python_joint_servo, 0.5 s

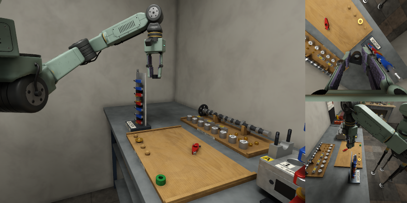R joints -37 111 68 87 68 111 101, 709 -95 300, 0 -1 -100, -34 94 -1, 31. Torso joints 617. Base. Camera 138 -583 327, 73 65 -21, 66 -75 0
arm.servo_j([-0.642, 1.944, 1.179, 1.517, 1.184, 1.945, 1.769])
arm.gripper.move(0.031)
torso.move(0.617)
base.move(0.000, 0.000, 0.000)

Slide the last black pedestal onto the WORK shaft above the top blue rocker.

arm.servo_j([-0.816, 2.041, 1.166, 1.394, 1.130, 2.008, 2.496])
arm.gripper.move(0.027)
torso.move(0.618)
